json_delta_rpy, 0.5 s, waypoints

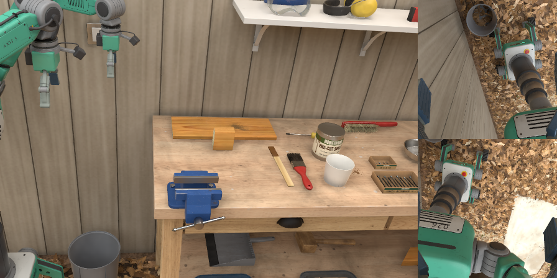R 355 -178 413, 0 -1 -100, 0 -100 1, 116. L 487 184 332, 0 -1 -100, 0 -100 1, 116. Base. Camera 599 -1240 964, 15 83 -53, 99 -12 9

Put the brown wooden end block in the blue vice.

{"right": {"position": {"x": 0.0, "y": -15.1, "z": -2.0}}, "left": {"position": {"x": -0.1, "y": -14.0, "z": 2.0}}, "base": {"forward": 0.0, "left": -109.2, "turn_left": 0.0}}
